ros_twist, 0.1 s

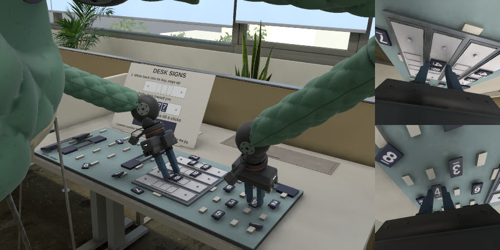R 419 -555 32, 26 -13 -96, 54 84 3, 21. L 529 -307 43, -25 -43 -87, 87 -50 0, 39. Camera -483 -435 560, 94 8 -34, 9 -100 3

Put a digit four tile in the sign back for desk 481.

right_twist: {linear: {x: -0.003, y: -0.005, z: 0.012}, angular: {x: 0.03, y: 0.03, z: 0.00}}
right_gripper: {position: 0.015}
left_twist: {linear: {x: 0.002, y: 0.009, z: 0.012}, angular: {x: 0.00, y: 0.00, z: 0.00}}
left_gripper: {position: 0.048}
